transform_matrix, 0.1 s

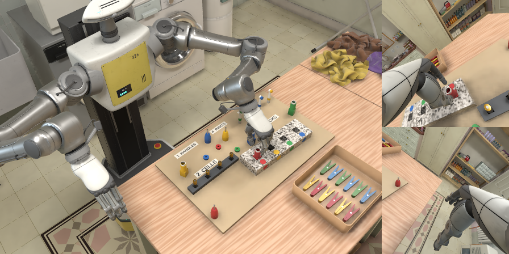R 567 -405 249, 0 0 -100, 100 -8 0, 104, tips 9 -10 133, 25 112 135, 7 113 135, -11 113 131. L 695 114 107, 2 0 -100, -100 7 -2, 20, tips 14 -26 134, 16 -76 136, 7 -47 77, -11 -44 69. Base. Camera 1128 -572 1076, -51 45 -73, 70 71 -6
right matrix: 0.083 0.997 0.001 0.567 0.997 -0.083 0.003 -0.405 0.004 0.001 -1.000 0.249; gripper: 0.104; thumb: 0.009 -0.010 0.133; index: 0.025 0.112 0.135; middle: 0.007 0.113 0.135; ring: -0.011 0.113 0.131
left matrix: -0.065 -0.998 0.021 0.695 -0.998 0.065 -0.002 0.114 0.001 -0.021 -1.000 0.107; gripper: 0.020; thumb: 0.014 -0.026 0.134; index: 0.016 -0.076 0.136; middle: 0.007 -0.047 0.077; ring: -0.011 -0.044 0.069
base: 0.000 0.000 0.000

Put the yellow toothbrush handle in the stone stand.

right matrix: 0.083 0.997 0.001 0.567 0.997 -0.083 0.004 -0.405 0.004 0.001 -1.000 0.249
left matrix: -0.062 -0.998 0.015 0.673 -0.998 0.062 0.000 0.082 -0.001 -0.015 -1.000 0.126; thumb: 0.015 -0.026 0.134; middle: 0.007 -0.047 0.078; ring: -0.011 -0.043 0.071
